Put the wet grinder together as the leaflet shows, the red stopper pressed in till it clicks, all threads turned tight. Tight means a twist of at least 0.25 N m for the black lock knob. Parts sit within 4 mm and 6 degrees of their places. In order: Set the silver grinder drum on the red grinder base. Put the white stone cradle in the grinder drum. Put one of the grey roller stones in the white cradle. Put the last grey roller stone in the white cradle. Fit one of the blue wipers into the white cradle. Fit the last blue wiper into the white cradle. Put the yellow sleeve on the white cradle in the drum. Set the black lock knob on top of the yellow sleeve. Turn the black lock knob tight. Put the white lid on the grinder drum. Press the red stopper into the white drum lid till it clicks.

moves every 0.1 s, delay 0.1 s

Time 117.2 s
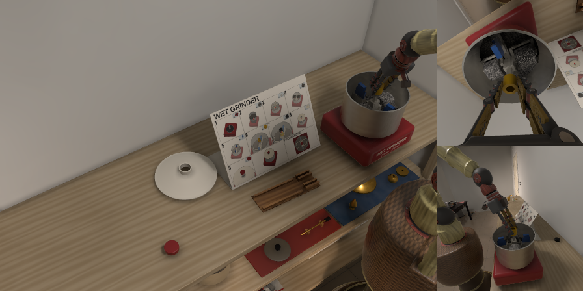C546 R648775579493592538402501481034e670656465

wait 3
R500499498
hold
R500498498
hold
hold
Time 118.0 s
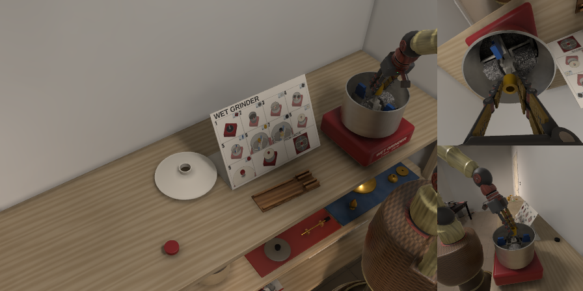C546 R647775578493592538402501481034e670656465

hold
R501499499
R502500499
R502502499
R501503499
R501503498
R501504498
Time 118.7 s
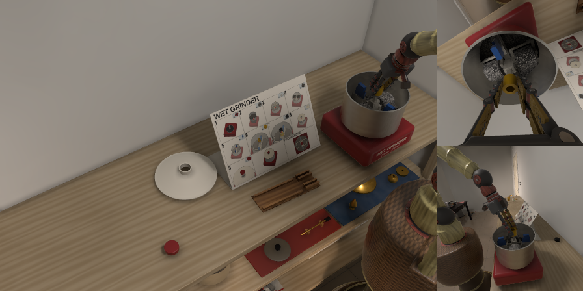C546 R648776579493592538402500481034e670656466

R501504499
R500504499
R500503499
R501503499
R501504499
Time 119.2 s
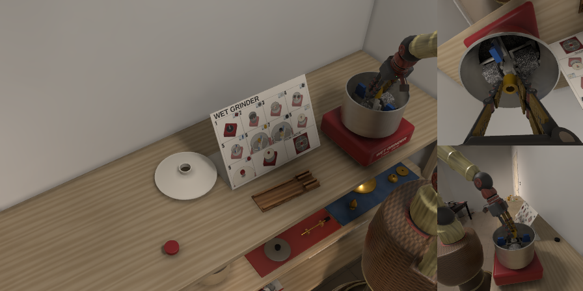C546 R648779578493592538402501481034e669657467

R501504499
R500503499
R500503499
R501504498
R501504498
